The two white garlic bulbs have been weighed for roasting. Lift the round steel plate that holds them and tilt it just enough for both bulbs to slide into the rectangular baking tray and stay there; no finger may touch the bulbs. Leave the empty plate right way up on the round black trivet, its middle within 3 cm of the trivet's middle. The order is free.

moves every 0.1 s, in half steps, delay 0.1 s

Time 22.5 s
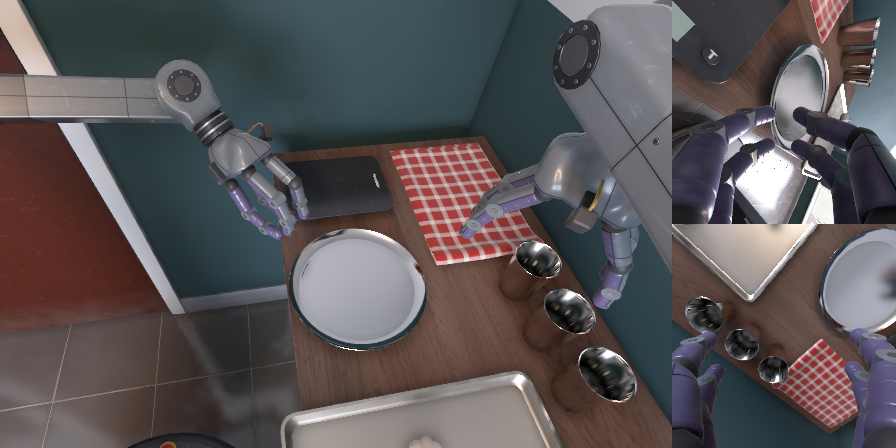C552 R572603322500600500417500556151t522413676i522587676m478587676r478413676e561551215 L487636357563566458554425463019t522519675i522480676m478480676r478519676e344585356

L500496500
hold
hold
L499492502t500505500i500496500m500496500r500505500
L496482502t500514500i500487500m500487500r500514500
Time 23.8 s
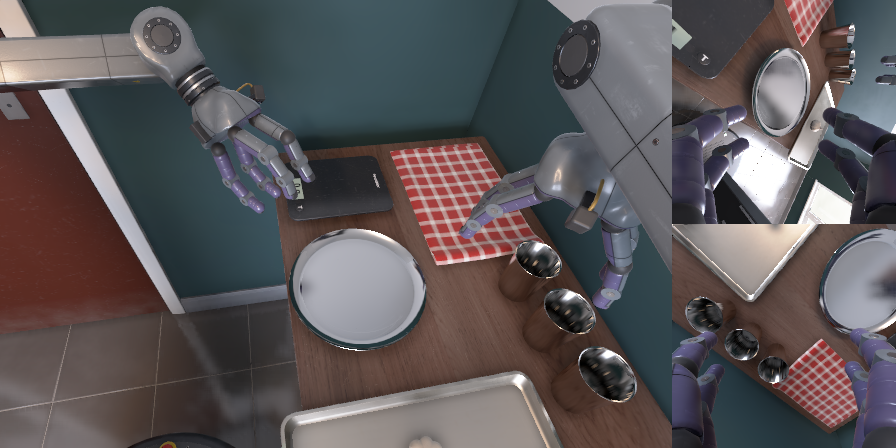C552 R572603322500600500417500556151t522413676i522587676m478587676r478413676e561551215 L484618359563566458555425463089t522554676i522446676m478446676r478554676e341578356

hold
hold
L500500500
hold
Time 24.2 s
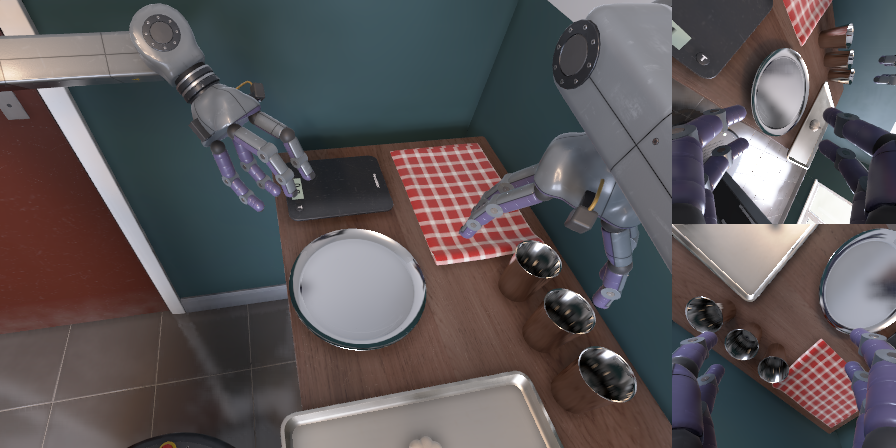C552 R572603322500600500417500556151t522413676i522587676m478587676r478413676e561551215 L484618359563566458554425463089t522554676i522446676m478446676r478554676e341578356

hold
hold
hold
hold
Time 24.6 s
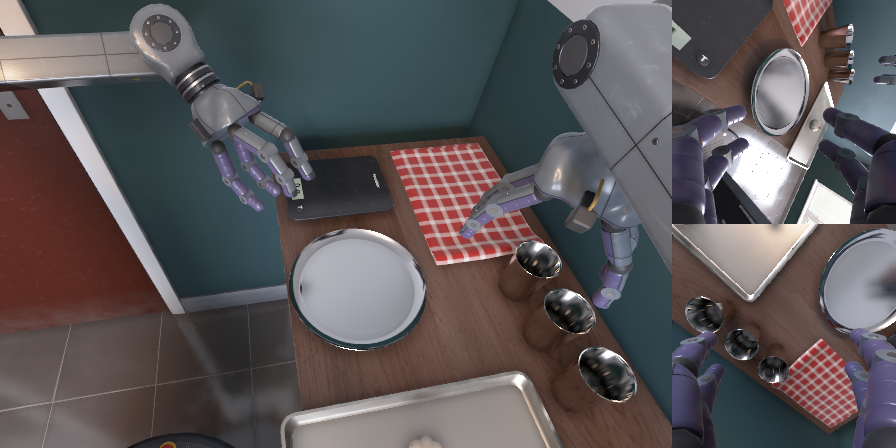C552 R572603322500600500417500556151t522413676i522587676m478587676r478413676e561551215 L484618359563566458554425463089t522554676i522446676m478446676r478554676e341578356

done
